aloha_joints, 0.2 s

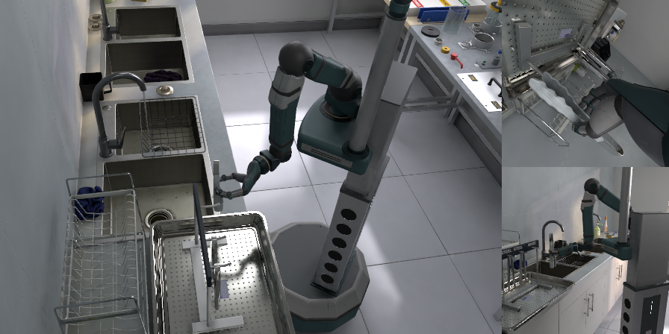R joints -68 47 138 -87 -91, 283 460 236, 86 51 -10, -52 85 -10, 26, tips 15 26 125, 24 68 125, 6 65 126. Torso joints 772. Base. Camera -214 1374 1376, 28 -65 -71, -89 -45 7
[-1.187, 0.815, 2.410, -1.518, -1.592, 0.27, 0.015, 0.026, 0.125, 0.024, 0.068, 0.125, 0.006, 0.065, 0.126, 0.772, 0.000, 0.000, 0.000]

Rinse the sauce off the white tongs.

[-1.308, 0.757, 2.430, -1.487, -1.596, 0.12, 0.015, 0.028, 0.125, 0.024, 0.068, 0.125, 0.006, 0.062, 0.125, 0.772, 0.000, 0.000, 0.000]
